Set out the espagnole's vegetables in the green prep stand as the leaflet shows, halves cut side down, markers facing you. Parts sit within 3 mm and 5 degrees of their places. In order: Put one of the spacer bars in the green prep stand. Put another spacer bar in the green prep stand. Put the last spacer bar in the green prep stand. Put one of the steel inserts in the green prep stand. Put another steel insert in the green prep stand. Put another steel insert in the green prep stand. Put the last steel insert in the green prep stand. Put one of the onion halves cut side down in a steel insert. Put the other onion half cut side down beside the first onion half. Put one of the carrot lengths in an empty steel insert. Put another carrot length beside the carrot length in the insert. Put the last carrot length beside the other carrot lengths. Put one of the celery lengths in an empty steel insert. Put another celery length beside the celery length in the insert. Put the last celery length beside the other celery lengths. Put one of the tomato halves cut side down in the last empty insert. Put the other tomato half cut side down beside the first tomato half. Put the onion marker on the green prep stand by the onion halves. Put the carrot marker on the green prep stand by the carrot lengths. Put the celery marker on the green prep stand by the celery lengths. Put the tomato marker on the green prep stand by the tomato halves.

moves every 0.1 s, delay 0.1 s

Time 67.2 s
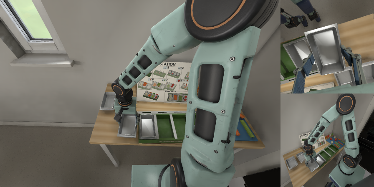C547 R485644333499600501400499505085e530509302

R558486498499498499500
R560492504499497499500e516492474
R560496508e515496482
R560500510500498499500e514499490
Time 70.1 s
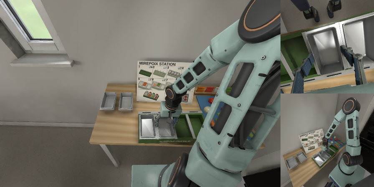C547 R537659338500600499400500498090e554512302

R491482505
R481486510
R468492518
R457497524e489508521
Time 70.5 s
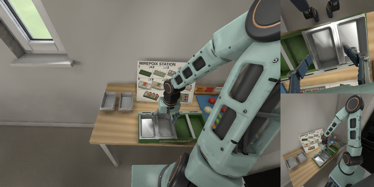C547 R531652341500600499400500498106e550509299

R451500527e486512527
R449501527500501500500e482513528
R448501528e480514528
R450501528e479515526
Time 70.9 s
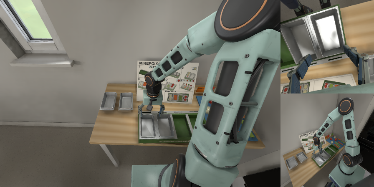C547 R512651351501600498400501499106e544514308

R450501527501500501500e478516525
R449501527e477518524
R449501528501501500500e475520523
R449501528e473522522
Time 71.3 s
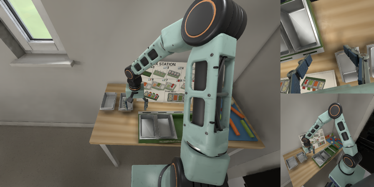C547 R489652363500600498400500499106e534522320

R449501528e472523520
R450501528502501501500e471525518
R449501528
R449500527
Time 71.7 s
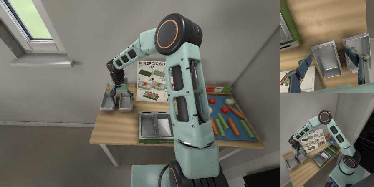C547 R467652376501600499400501501106e521533330

R453500525
R460501522
R470501517
R481501511
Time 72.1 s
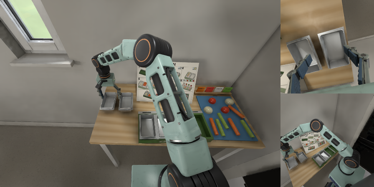C547 R446652386500600499400500501106e506546335

R491500505
hold
hold
hold
